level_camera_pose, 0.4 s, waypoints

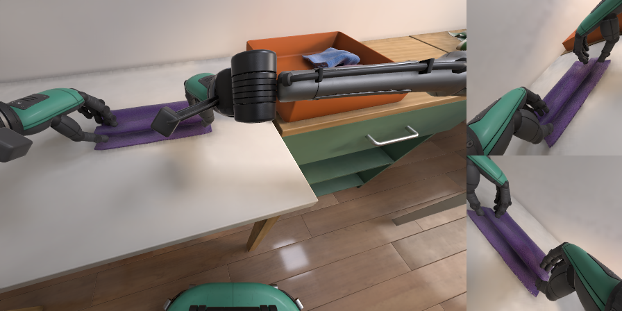R -75 256 303, -17 94 29, -51 -33 79, 23, tips 15 29 124, 20 67 125, 4 68 126, -13 69 123, -28 69 110. L -276 256 259, 9 94 33, -21 34 -92, 23, tips 15 -29 125, 21 -65 126, 4 -67 127, -13 -65 122, -28 -68 110. Base. Head 0 32. Camera 1087, 0 80 59, 100 0 0
R481564326483594529449467579023t500500500i500500500m500500500r500500500l500500500 L431564315509594533479534408023t500500500i500500500m500500500r500500500l500500500 B500500500 E500500

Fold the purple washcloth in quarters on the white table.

R483563316497600507446492584034t500493501i502505499m500503499r501504498l501505499 L433563306503600508478508403035t499507500i500494499m500495498r501494499l501494499
